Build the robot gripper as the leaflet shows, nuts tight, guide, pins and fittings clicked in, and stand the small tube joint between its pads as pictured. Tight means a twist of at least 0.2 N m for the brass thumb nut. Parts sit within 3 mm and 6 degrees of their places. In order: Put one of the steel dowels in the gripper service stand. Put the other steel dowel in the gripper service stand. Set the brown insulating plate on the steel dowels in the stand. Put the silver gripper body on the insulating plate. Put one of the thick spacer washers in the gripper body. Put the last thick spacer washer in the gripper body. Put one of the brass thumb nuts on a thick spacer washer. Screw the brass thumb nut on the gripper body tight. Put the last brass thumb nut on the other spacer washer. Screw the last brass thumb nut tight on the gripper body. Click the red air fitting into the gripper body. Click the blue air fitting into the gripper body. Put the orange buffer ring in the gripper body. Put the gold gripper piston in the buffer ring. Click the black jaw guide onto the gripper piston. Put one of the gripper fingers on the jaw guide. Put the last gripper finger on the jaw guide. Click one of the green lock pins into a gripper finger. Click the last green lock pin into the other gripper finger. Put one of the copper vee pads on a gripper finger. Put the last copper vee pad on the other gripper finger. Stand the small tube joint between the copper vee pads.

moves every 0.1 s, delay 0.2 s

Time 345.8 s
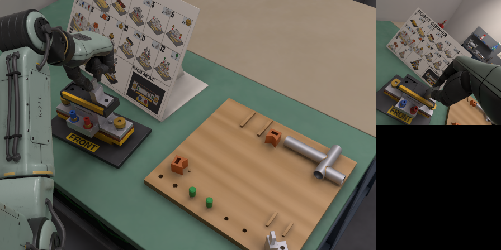C548 R440660430504600508552491585002t521542648i521572650m508554576r486552567e433644321

R500500503
hold
hold
R500500500t501506498i501494498
Rt500499500i500499500
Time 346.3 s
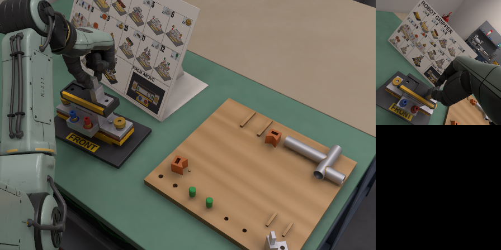C548 R440661433503600499552499585002t520542648i521572650m508554576r486552567e432641328

Ri500501500
hold
Rt500499500i500501500
Ri500501500
Rt500496500i499504500
hold
Rt500496500m500499503r500498504
Ri500500501m500499504r500498506
Ri500499500m500499509r500499506
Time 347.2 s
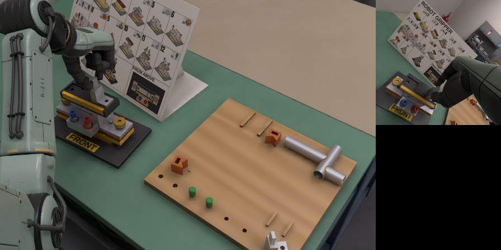C548 R440661433503600499552499585009t520537649i521577650m508554576r486552567e432641328

Ri500499500m500500506r500499507
Rm500500503r500499506
Rm500500503r500498505
hold
R500494500
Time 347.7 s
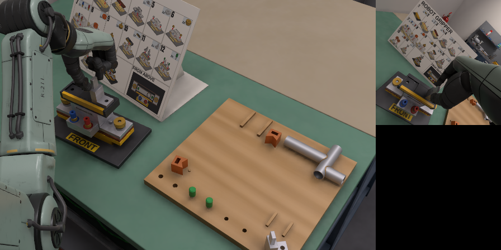C548 R440661433503600499552499585011t520535649i521577650m508553584r487549577e432641328

R500483500m499500503
R502477498i500499500
R507478494500502500500
R516485486500505500500m500500501
R527495476499508500500
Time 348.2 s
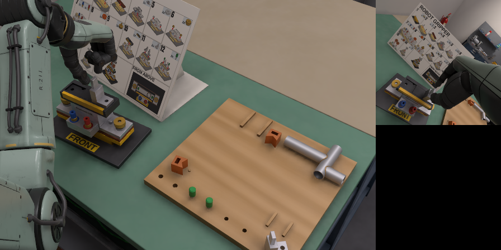C548 R440655432503600499552499585010t520535649i521577650m508552589r487548579e432640330

R534504469499510500500
R538509466500511500500
R540512465500511500500
R540512465500511500500
R539512465500512500500
